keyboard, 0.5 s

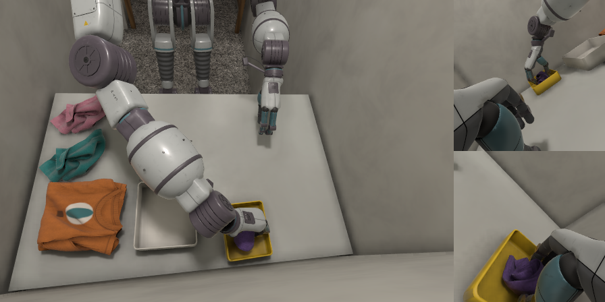R 157 791 94, 2 98 -19, 99 1 12, 38, tips 22 32 152, 30 92 154, 6 89 154. L 230 748 462, 2 93 -37, -4 37 93, 42, tips 21 -27 153, 30 -89 155, 6 -89 155. Base. Camera 822, 12 90 42, 99 -13 0

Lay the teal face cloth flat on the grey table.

R> d1 r4 w1 z3 thumb 0 -2 1 index 0 1 0
